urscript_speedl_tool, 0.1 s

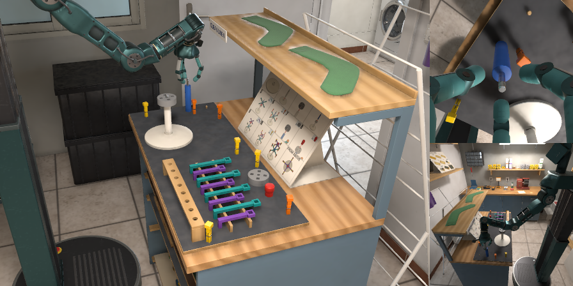R -106 674 1667, 0 100 0, 44 0 -90, 41, tips 0 -28 153, 26 15 153, -24 14 153. Base. Camera 834, 0 51 86, 100 -1 0

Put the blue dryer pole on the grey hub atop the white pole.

speedl(in_tool([0.001, 0.008, 0.110, 0.00, 0.00, 0.00]), a=5)
rq_move(202)
set_thumb([0.000, 0.061, -0.010])
set_index([-0.065, -0.029, -0.018])
set_middle([0.056, -0.039, -0.020])
set_base([0.000, 0.000, 0.00])
